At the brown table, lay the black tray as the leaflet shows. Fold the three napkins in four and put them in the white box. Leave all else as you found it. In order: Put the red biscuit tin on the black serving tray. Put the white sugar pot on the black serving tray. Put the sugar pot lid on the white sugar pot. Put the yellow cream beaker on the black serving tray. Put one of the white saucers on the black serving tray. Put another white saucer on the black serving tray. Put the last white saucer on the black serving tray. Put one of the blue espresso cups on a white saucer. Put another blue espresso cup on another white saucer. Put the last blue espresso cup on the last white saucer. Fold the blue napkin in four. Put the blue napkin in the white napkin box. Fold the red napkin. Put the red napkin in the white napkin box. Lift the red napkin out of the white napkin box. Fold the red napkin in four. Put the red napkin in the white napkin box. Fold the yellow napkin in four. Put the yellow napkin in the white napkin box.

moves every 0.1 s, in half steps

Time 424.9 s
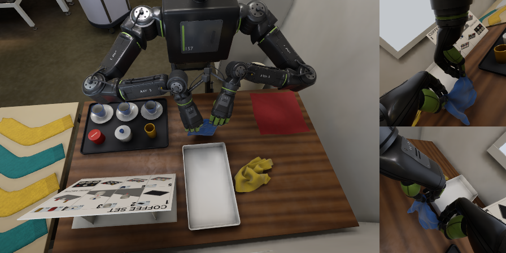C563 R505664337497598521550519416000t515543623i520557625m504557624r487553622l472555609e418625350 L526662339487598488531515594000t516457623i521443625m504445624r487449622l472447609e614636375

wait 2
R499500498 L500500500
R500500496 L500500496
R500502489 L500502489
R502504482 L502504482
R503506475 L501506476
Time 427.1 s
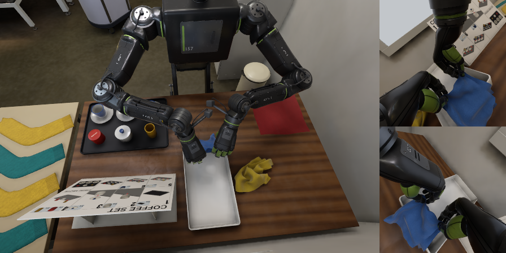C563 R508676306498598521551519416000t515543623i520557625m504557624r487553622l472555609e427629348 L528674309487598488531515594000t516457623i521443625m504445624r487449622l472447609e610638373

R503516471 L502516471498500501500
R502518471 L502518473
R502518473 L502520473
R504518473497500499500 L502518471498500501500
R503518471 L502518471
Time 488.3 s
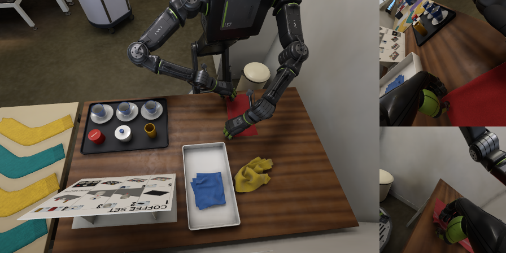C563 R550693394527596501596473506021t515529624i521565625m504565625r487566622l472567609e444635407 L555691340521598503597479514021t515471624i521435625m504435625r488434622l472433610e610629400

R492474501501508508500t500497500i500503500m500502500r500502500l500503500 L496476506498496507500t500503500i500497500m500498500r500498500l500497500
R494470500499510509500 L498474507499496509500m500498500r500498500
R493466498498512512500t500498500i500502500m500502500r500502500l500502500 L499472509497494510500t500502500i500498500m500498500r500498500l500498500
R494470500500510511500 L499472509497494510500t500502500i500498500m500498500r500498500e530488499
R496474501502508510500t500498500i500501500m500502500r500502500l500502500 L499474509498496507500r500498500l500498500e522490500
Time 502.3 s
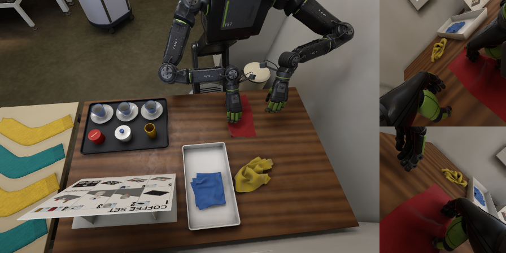C563 R558697367501600497522497402062t515508624i521585625m504585625r487586622l473588609e475656398 L600682373500600500515500599045t515483624i521423625m503423625r487423622l472421610e671630434

Rt500502500i500499500m500499500r500494500l500494500
Rt500511500i500496500m500498500
Rt501518499i500492500m500496499
Rt501520498i500491499m500495499l500499500
Rt501515498i500492499m500494499r500496500l500497500
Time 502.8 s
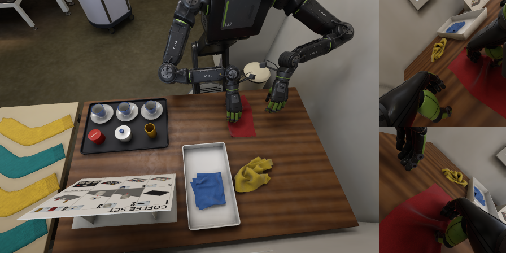C563 R558697368501600498522498402038t516525623i521576625m504581625r487580622l473582609e475656398 L600682373500600500515500599045t515483624i521423625m503423625r487423622l472421610e671630434

Rt500506499m500494500r500494500l500494500
Rt500500501r500493500l500493500
Rt500498501
Rt499494501i500501500m500500501r501500500l499500500
Rt499489502i500504501m500503501r500505500l500505500
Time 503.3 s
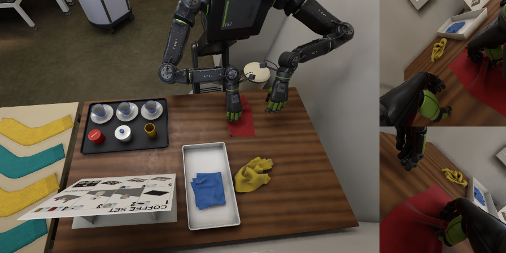C563 R558697368501600497522497402033t516527623i521574625m504576625r488573622l472575609e475656398 L600682373500600500515500599045t515483624i521423625m503423625r487423622l472421610e671630434

Rt499486502i500506501r500507500l500507500
R499502503t500487501m500503500
Rt500489500
Rt500491500
Rt500492500
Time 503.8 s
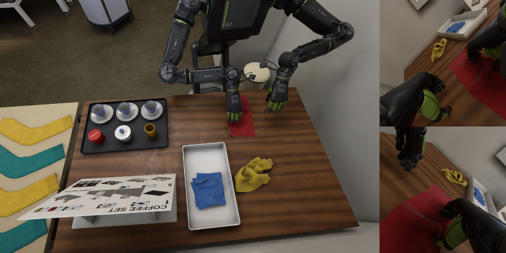C563 R558697367501600497522497402050t515514624i521579625m504579625r487580622l472581609e475656398 L600682373500600500515500599045t515483624i521423625m503423625r487423622l472421610e671630434

Rt500500501i500499500m500499500r500494500l500494500
Rt501510499i500495499m500497499
Rt501521497i500491499m500495499
Rt502527494i499488498m500494498
Rt502522495i499489498m500493499r500497500l500497500
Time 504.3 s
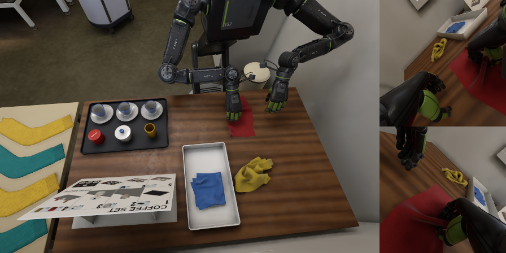C563 R558697368501600498522498402026t516532621i521570624m504574624r487574622l472576609e475656398 L600682373500600500515500599045t515483624i521423625m503423625r487423622l472421610e671630434

Rt501508499i500493499m500494500r500495500l500495500
Rt499497502i500498500r500494500l500494500
Rt499493503i500501501m500498501r500494500l500494500
Rt499493502i500502501r500497500l500498500
Rt499490503i500505502m500502501r500503500l500503500
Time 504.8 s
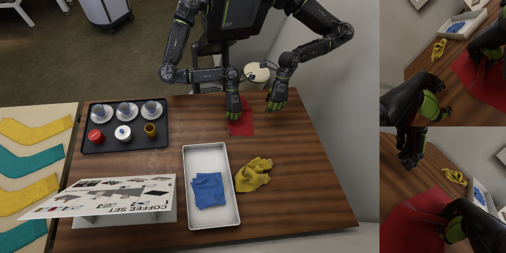C563 R558697368501600497522497402018t516534622i521565624m504569624r487566622l472568609e475656398 L600682373500600500515500599045t515483624i521423625m503423625r487423622l472421610e671630434

Rt499486502i501507501m500504501r500507500l500507500
Rt499487502i501507501m500505501r500507500l500507500
Rt500487501i500505500
Rt500490501i500502500m500501500
Rt500491501
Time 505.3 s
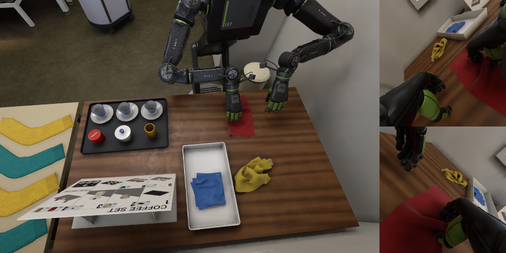C563 R558697367501600497522497402037t515521624i521573625m504573625r487574622l472576609e475656398 L600682373500600500515500599045t515483624i521423625m503423625r487423622l472421610e671630434

Rt500496501i500498500m500498500r500498500l500498500
Rt501506500i500497500r500494500l500494500
Rt502518497i500492499m500496499
Rt503528492i499488497m500493498
Rt502521494r500497500l501497500
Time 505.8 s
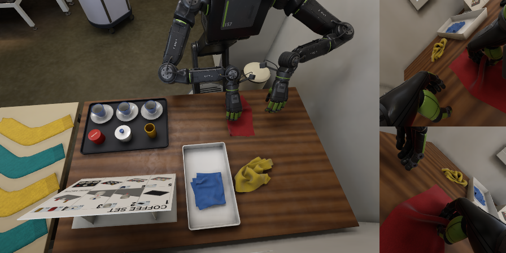C563 R558697368501600498522497402009t517541619i520563623m504567624r487568622l472570609e475656398 L600682373500600500515500599045t515483624i521423625m503423625r487423622l472421610e671630434

Rt500505499i500496499r500496500l501496500
Rt499494503i500501501m500498500r500495500l500495500
Rt499492504m500499501
Rt499491503i500503501m500501501r500501500l500501500
Rt499488503i501506502m500503501r500505500l500505500
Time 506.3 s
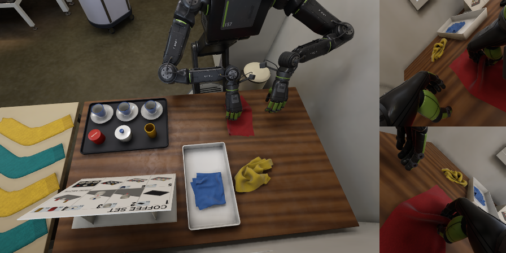C563 R558697368501600497522497402013t516536622i520563624m504565624r487564622l472566609e475656398 L600682373500600500515500599045t515483624i521423625m503423625r487423622l472421610e671630434

Rt499487502i501507501m500504501r500506500l500506500
Rt499488502i500505501m500504501
Rt499490502r500502500
Rt500498501m501500500r500495500l500495500
Rt501507499i500496499m500497499
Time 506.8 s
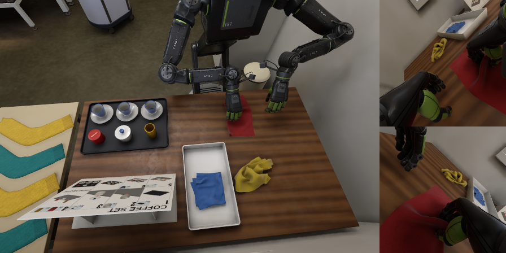C563 R558697367501600497522497402027t515527624i521569625m504569625r487566622l472568609e475656398 L600682373500600500515500599045t515483624i521423625m503423625r487423622l472421610e671630434

Rt501514497i500493499m500496499
Rt501517495i500492498m500496499
Rt501513496i500494498m500496499r500499500l500499500
Rt500505499i500497499r500498500l500498500
Rt500497502i500501501m500499501
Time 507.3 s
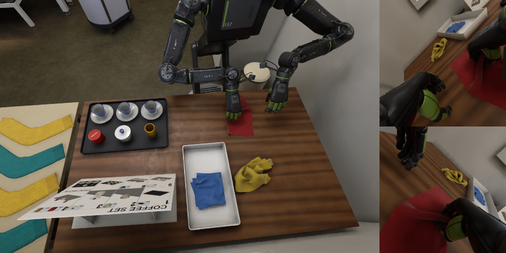C563 R558697368501600497522497402003t516544620i521560623m504563624r487563622l472565609e475656398 L600682373500600500515500599045t515483624i521423625m503423625r487423622l472421610e671630434

Rt499493503i500502502r500498500l501498500
Rt499493502i500502501r500498500l500498500
Rt500495502r500498500l500497500
Rt500496501r500498500
Rt500497501
Ri500501500
Rt500497501
Ri500501501
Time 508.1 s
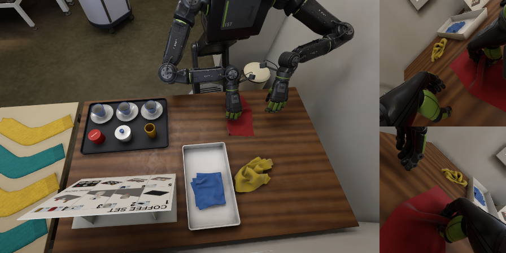C563 R558697368501600497522497402012t515536623i521563625m504563625r487559622l472561609e475656398 L600682373500600500515500599045t515483624i521423625m503423625r487423622l472421610e671630434

Rt500496502i500501501
Rt500496501
hold
Rt500497501r500499500l500499500
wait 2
Rt500501500i500498500m500499500
Rt501508497i500494498m500497499
Rt502516494i500491497m500495498
Rt502516494i500491497m500495499
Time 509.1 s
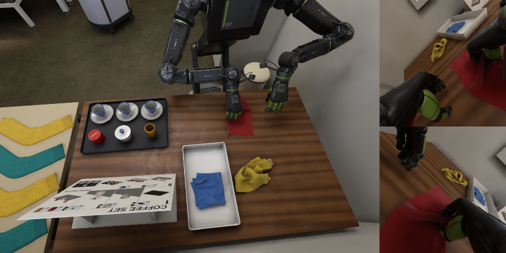C563 R558697368501600497522497402001t516543621i521558624m504561624r487558622l472560609e475656398 L600682373500600500515500599045t515483624i521423625m503423625r487423622l472421610e671630434

hold
Rm500497499r500499500
Rt501510496m500497499l500499500
Rt501511496i499493498m500496499r500499500
Rr500499500
Ri500492498r500499500l500499500
R498498501502498499500t501511495i500491497r500498500l500498500
R498498501506498500500t501512495m500496499
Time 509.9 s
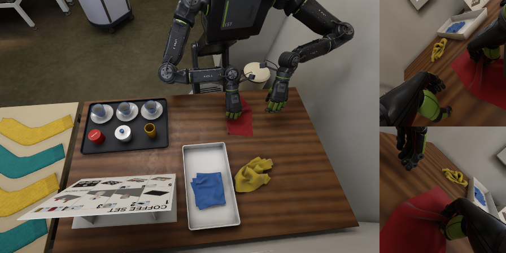C563 R558697368501600498523498403000t516544621i521559624m504559624r487556622l472558609e475656398 L600682373500600500515500599045t515483624i521423625m503423625r487423622l472421610e671630434

R500498500510498498500
R500496500512496497500
R497496499514496497500m501496498
R497494499516496496500 L494500502500498500500t500502500i500499500m501499500r500499500l500499500
R497494499517496495500 L492500501
